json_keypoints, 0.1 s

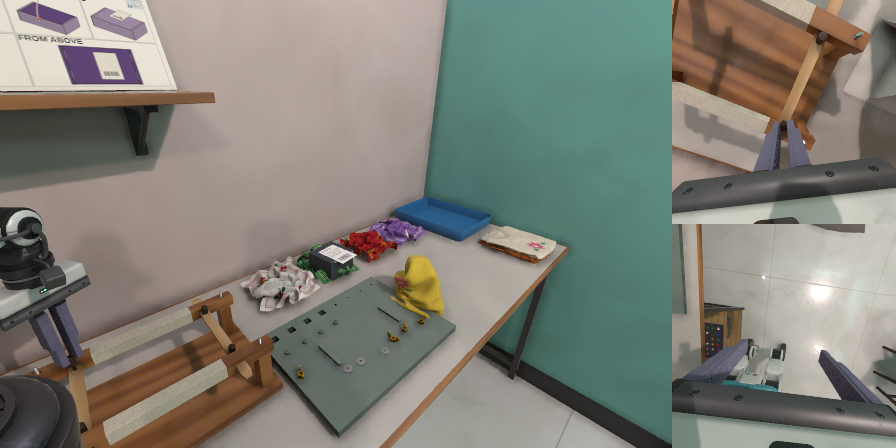R 416 -145 416, 0 0 -100, 0 -100 0, 128. L 40 716 159, -1 0 -100, -86 -51 0, 12. Base. Head 49 24. Camera 131 69 614, 60 69 -41, 75 -66 0
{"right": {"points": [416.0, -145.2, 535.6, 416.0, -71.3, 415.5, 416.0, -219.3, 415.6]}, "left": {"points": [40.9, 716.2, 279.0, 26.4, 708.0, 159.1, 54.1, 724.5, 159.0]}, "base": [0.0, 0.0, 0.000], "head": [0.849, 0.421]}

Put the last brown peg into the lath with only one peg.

{"left": {"points": [40.8, 716.1, 274.0, 31.7, 711.1, 154.1, 48.9, 721.3, 154.0]}, "base": [0.2, 0.0, 0.000]}
